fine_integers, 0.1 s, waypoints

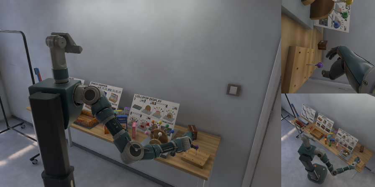R 306 -727 123, 41 -67 -62, 90 41 16, 48, tips 15 15 124, 24 78 125, 6 79 125, -10 40 66, -21 39 59. Base. Camera -787 -573 884, 92 17 -36, 18 -98 1
30570,-72660,12336,13065,18596,-4367,4831,1463,1511,12389,2366,7832,12506,616,7853,12507,-985,4033,6596,-2136,3865,5932,0,0,0

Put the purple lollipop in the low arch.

30736,-73023,11878,13086,18589,-4397,4846,1471,1497,12390,2418,7859,12505,612,7859,12503,-996,4086,6539,-2111,3864,5941,-40,-58,-1
